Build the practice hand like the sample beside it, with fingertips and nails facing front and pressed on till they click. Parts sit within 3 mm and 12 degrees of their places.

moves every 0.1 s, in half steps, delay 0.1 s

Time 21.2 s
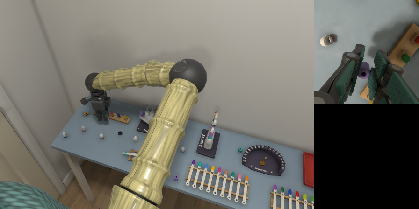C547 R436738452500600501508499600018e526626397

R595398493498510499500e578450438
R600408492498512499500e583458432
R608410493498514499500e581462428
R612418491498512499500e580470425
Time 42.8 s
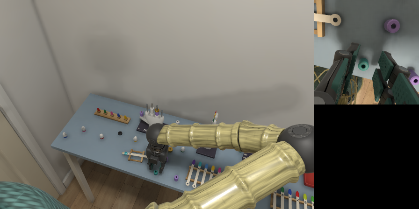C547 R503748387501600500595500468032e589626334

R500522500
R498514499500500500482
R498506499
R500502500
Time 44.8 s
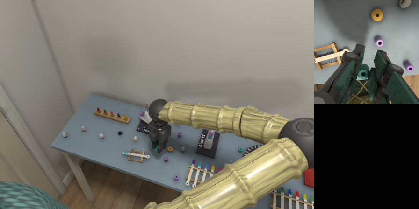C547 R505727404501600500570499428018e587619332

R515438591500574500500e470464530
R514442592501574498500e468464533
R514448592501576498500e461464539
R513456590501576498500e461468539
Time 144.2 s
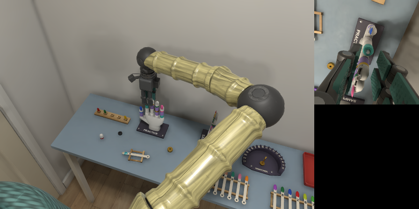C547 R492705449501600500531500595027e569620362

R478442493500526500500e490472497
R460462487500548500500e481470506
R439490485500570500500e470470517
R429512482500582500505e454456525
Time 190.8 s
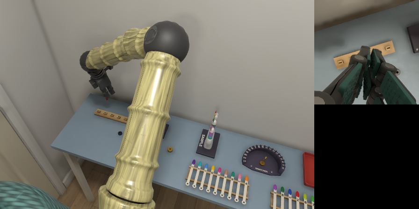C547 R445711466514597521567506426003e511590385

R553456482492418504500e621532458
R553460479490418503500e607540463
R553462479489418502500e593540465
R552464481490416500500e586554472
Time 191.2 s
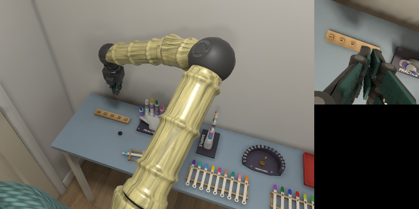C547 R457701461498598518598506479003e538596376

R553466479488414499500e575558476
R556468479490414497500e558546479
R557472477491412496500e544532481
R557476477490410493500e535526483
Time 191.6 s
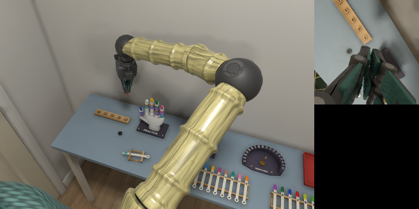C547 R468693457491599506591506540003e555606370

R556486479492412491500e527522487
R552500481493418492500e522520491
R539526484495436494500e515522496
R523546490496460495500e509526504
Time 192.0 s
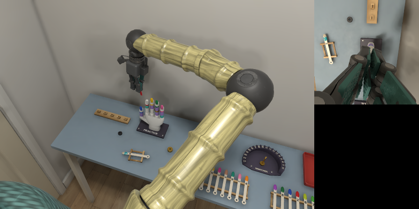C547 R481690452495600495549507587003e562611366

R511548496498480496500
R503538500
R498522499
hold
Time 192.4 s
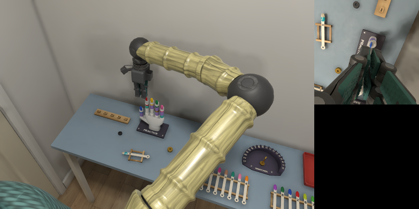C547 R484699451498600492532508594003e563616367

R500500500
hold
hold
R499502502
R498506503
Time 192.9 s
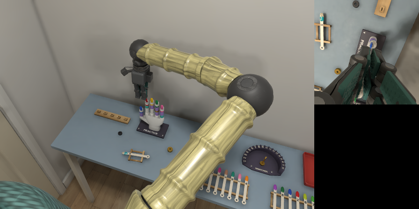C547 R484701451499600493532508594003e563616367

R499506502
R500506500
R497504500
R494502501502500501500
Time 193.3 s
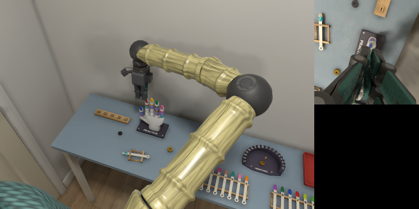C547 R484702451499600493532508594003e562616368

R497498500504500505500
R501498498504500511500
R505498496507500518500
R508498496506500522500
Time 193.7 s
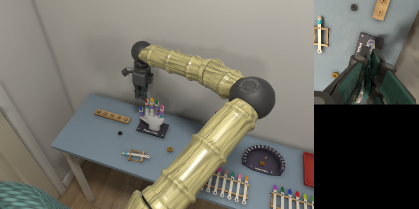C547 R484702451493600495532507595003e564618366

R510498497508500523500e547538463
R508500496508500523500
R508502496508500523500
R507500498507500520500
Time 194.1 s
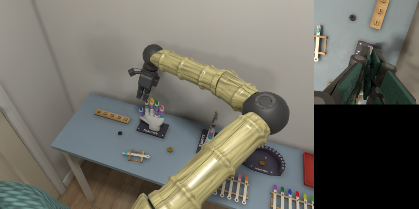C547 R486702451476597501531507595003e573624359

R507502498505500516500
R504504498504500511500
R501508498
R499500502500500500500
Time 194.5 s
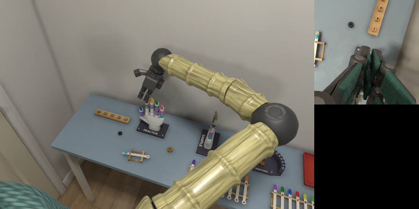C547 R487702450466594504530506595003e579629354

hold
R499500502
hold
R498500499
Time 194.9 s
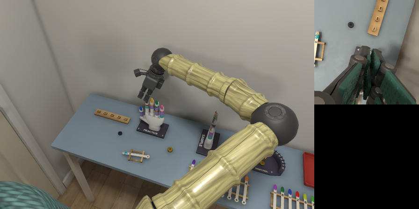C547 R487702450466594504530507595003e579629354

hold
R498500499500500500503
hold
hold
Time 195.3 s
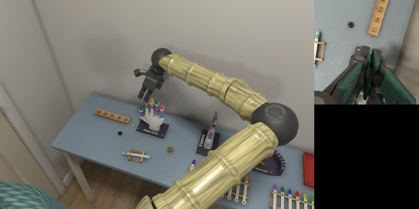C547 R487702450466594504530507595003e579629354

hold
R499502502500500500495
hold
hold
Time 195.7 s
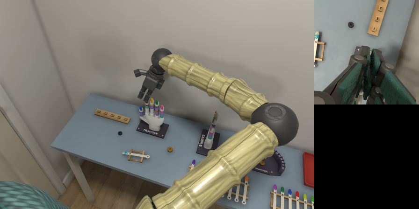C547 R487702450466594504530507595003e579629354

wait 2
R498504499
R498508499
R497512500
R497516500
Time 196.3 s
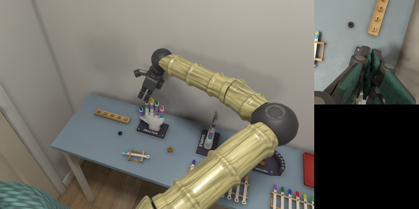C547 R487702450466594504530506595002e579629354

R497516500
R499500502500500500500
hold
hold
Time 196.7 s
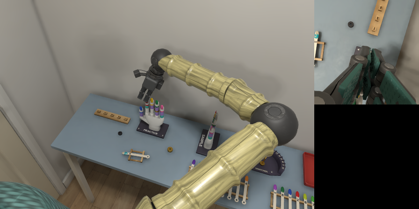C547 R487703450467594504530506595002e579629354

hold
hold
hold
R500502500500500500510
R500502500500500500508
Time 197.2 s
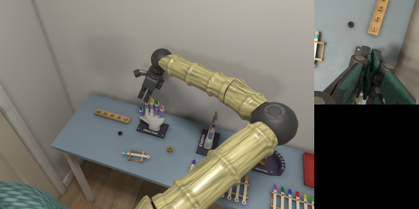C547 R487703450467594504530507595002e579629354

hold
hold
hold
R498480499
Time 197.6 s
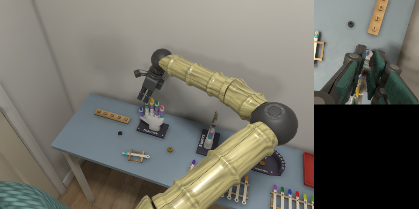C547 R487703450467594504530507595014e579629354

R498448499500500500540
R515418486500500490540
R539402467496500475540e501446471
R559406454493502465540e501442466
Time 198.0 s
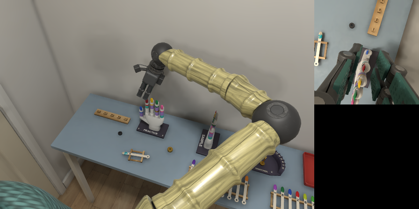C547 R489694449469595504530506595037e579624352

R570420450494502461532e499444464
R562448457495500464500e500458470
R546472465496500472500
R527492480496500482500
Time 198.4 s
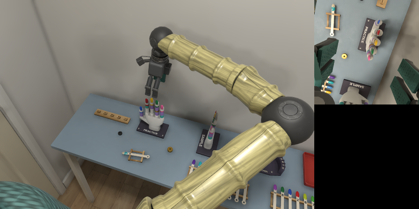C547 R502677440494600501532501595089e579613344

hold
hold
hold
hold
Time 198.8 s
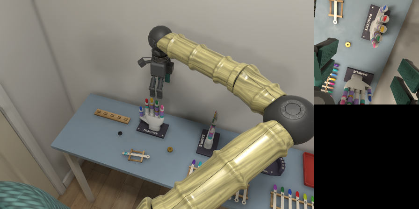C547 R505676437501600500532500595090e579611343

hold
hold
R498500499
hold
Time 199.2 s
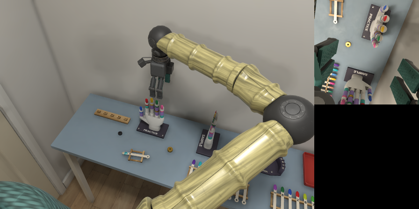C547 R505676437502600500532500595090e579611343

hold
hold
hold
hold
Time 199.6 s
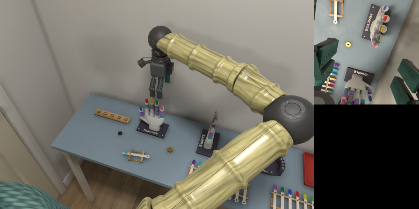C547 R505676437502600500532500595090e579611343

done
